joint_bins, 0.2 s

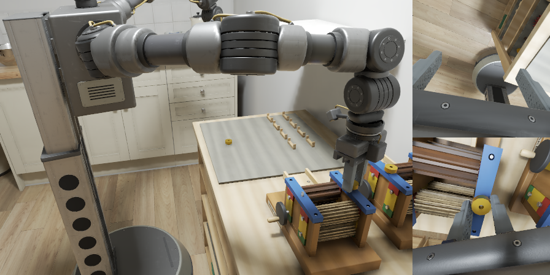R joints 102 55 -115 54 -81 14 163, 538 -616 155, 0 0 -100, 96 27 0, 28. L joints 118 34 -125 97 -69 21 149, 552 310 220, 0 0 -100, 0 -100 0, 110. Torso joints 742. Base. Camera 68 -1049 575, 27 85 -46, 95 -32 -5

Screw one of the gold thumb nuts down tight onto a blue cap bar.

128 128 128 127 128 128 128 95 128 128 128 128 128 128 128 255 128 128 128 128
